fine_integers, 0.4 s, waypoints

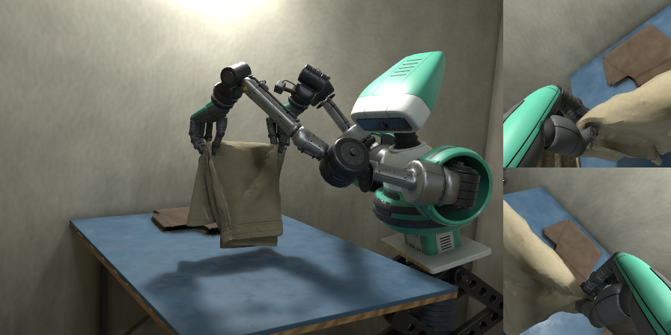R 447 -92 1089, 0 0 -100, 44 -90 0, 1, tips 16 33 124, 22 50 125, 4 50 126, -13 47 122, -27 49 109. L 646 -32 1088, 3 2 -100, -40 91 0, 1, tips 19 -42 122, 20 -60 126, 4 -56 125, -12 -51 122, -28 -52 110. Base. Camera 918 1362 1270, -26 -95 -15, -97 26 5
44715,-9221,108920,-30561,-7085,45,134,1573,3334,12404,2193,4966,12549,377,4970,12632,-1259,4655,12176,-2713,4867,10935,64560,-3175,108769,-6432,30455,156,99,1905,-4183,12183,2018,-5977,12622,405,-5587,12536,-1237,-5120,12171,-2800,-5202,10960,0,0,0

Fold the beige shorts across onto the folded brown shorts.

44731,-9118,108990,-30568,-7090,54,0,1922,6912,10676,1798,2783,11449,498,3737,11945,-1258,4723,12174,-2746,4940,10933,64564,-3081,108822,-6437,30461,143,0,2000,-6974,10683,1968,-3648,11628,475,-4547,12017,-1221,-5035,12133,-2793,-5197,10961,-95,-378,-8
